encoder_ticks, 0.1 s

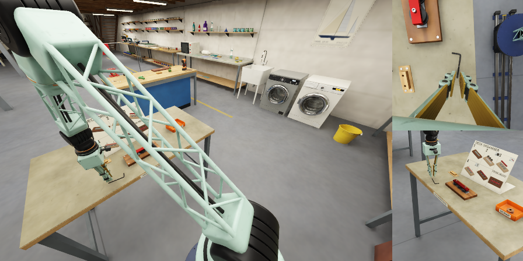R joints -19 44 107 0 29 -58, 742 244 57, 0 0 -100, -98 22 0, 14. Torso joints 166. Base. Camera 44 152 769, 59 -53 -61, -67 -74 0
1832,2554,3263,2044,2375,1388,14,166,0,0,2048

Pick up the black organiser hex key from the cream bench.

1834,2560,3267,2050,2362,1384,14,166,0,0,2048
